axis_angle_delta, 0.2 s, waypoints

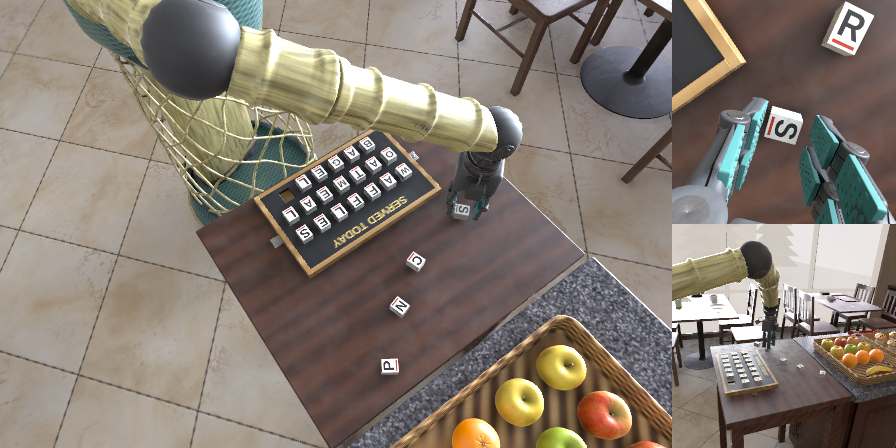R 848 -69 920, 0 0 -100, 93 38 0, 41. Base. Camera 950 -596 1768, -31 35 -89, 80 60 -4

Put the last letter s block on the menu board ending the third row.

position: 0.0 0.1 0.1; rotation: -0.35 -0.94 0.00 0.5
base: 0.0 0.0 0.0
